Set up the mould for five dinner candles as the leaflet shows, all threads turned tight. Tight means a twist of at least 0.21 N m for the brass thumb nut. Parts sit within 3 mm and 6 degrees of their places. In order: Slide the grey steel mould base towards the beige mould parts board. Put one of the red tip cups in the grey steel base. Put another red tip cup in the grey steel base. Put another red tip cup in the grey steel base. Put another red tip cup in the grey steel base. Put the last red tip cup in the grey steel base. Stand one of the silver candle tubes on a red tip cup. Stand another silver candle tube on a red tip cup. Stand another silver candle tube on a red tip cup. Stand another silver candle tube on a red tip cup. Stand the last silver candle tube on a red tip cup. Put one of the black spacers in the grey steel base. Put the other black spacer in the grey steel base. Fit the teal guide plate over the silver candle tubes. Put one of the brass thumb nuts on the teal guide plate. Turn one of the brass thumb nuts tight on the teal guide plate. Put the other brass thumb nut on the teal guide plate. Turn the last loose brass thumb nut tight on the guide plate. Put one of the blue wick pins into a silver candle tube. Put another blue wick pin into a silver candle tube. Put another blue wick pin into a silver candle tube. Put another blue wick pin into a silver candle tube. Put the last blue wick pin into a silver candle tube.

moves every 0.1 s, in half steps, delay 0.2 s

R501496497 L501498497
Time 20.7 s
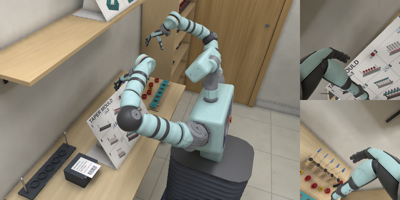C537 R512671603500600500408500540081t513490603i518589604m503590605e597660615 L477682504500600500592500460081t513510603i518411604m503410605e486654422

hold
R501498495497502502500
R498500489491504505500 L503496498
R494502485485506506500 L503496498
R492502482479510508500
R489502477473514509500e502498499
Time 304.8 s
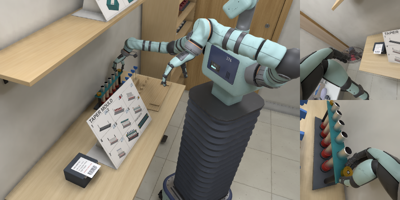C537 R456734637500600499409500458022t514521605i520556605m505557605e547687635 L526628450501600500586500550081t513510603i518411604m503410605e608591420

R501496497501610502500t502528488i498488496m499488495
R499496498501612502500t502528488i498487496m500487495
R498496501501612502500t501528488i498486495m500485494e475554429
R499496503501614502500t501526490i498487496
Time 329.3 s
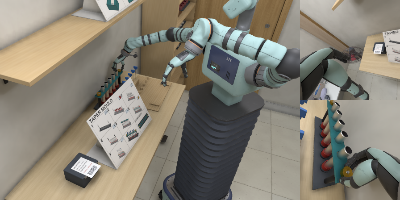C537 R455735637500600500410500456021t513522604i520555605m505556603e544668646 L526628451501600500586500550081t513510603i518411604m503410605e608591420

R499496498500510500500m499487495
R499496498500524500500i497481493
R499496498500530500500
R497496499501532502500
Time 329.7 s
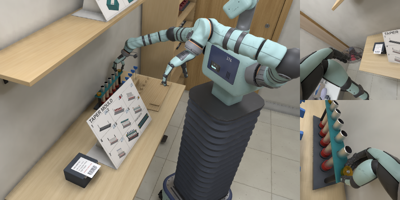C537 R456735637501600500407500464020t512523604i521555605m504556603e545666646 L526628451500600500586500550081t513510603i518411604m503410605e608591420

R497496499501532502500
R497496499500532500500t509534484i497484494m500488495
R498496501500532500500
R498496501500532500500t512531486i497486495m500489496
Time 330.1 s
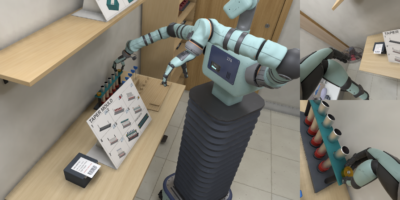C537 R456735636500600500401500486019t507523604i520553605m504556604e544660648 L526628450500600500586500550081t513510603i518411604m503410605e607591420

R498496501500524500500t512530487i497487495
hold
Rt513529488m500489496
hold
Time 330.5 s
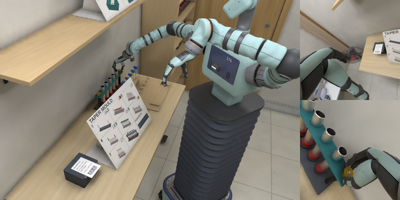C537 R455735636500600500400500502020t506523604i520553605m505557604e544659648 L526628450500600500586500550081t513510603i518411604m503410605e607591420

Rt513526491i498489496m500490496
Rt506512497i499495498m500496498
Rt499500500i500501500m499500500
Rt499499500m500501500
Ri499502500m500502500
Rt501499499i500502500m500503500
Rt501498499i500504500m500504500
